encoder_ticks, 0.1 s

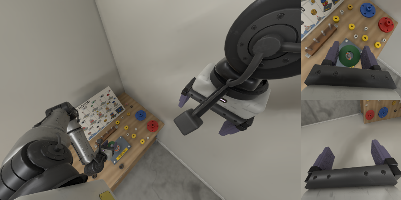R joints 133 14 -100 103 -49 83 -97, 379 27 742, 0 0 -100, 0 100 0, 94. L joints 15 60 -113 125 -40 -103 -42, 135 344 197, 68 40 -62, 51 -86 0, 55. Torso joints 703. Base. Camera 212 47 960, 41 37 -83, 67 -74 0
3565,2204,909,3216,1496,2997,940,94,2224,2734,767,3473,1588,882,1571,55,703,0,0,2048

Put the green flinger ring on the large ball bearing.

3565,2204,910,3216,1496,2997,940,94,2221,2709,766,3420,1599,900,1596,49,703,0,0,2048
